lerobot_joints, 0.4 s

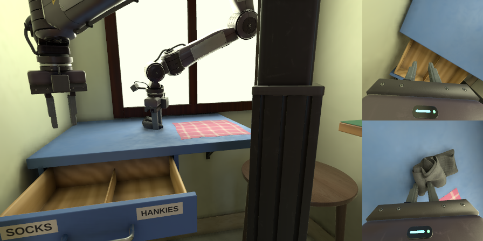R joints -8 23 -36 88 -6 -69 34, 333 -176 757, 10 -16 -98, 20 -96 18, 23. L joints -18 3 -3 103 -23 -79 0, 362 179 842, 8 -4 -100, -45 -89 1, 30. Torso joints 895. Base. Camera -121 486 941, 46 -87 -21, -89 -46 -3
{"right_j1.pos": -8.4, "right_j2.pos": 23.1, "right_j3.pos": -35.9, "right_j4.pos": 88.4, "right_j5.pos": -6.5, "right_j6.pos": -68.6, "right_j7.pos": 33.8, "right_grip.pos": 21, "left_j1.pos": -17.9, "left_j2.pos": 3.3, "left_j3.pos": -3.4, "left_j4.pos": 102.6, "left_j5.pos": -23.0, "left_j6.pos": -79.0, "left_j7.pos": 0.5, "left_grip.pos": 27, "t1.pos": 895.2, "forward.pos": 0.0, "left.pos": 0.0, "turn_left.pos": 0.0}

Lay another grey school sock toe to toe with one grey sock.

{"right_j1.pos": -8.9, "right_j2.pos": 23.6, "right_j3.pos": -34.4, "right_j4.pos": 87.9, "right_j5.pos": -7.6, "right_j6.pos": -67.4, "right_j7.pos": 33.2, "right_grip.pos": 7, "left_j1.pos": -17.8, "left_j2.pos": 3.3, "left_j3.pos": -3.4, "left_j4.pos": 102.6, "left_j5.pos": -23.0, "left_j6.pos": -79.1, "left_j7.pos": 0.5, "left_grip.pos": 27, "t1.pos": 894.9, "forward.pos": 0.0, "left.pos": 0.0, "turn_left.pos": 0.0}
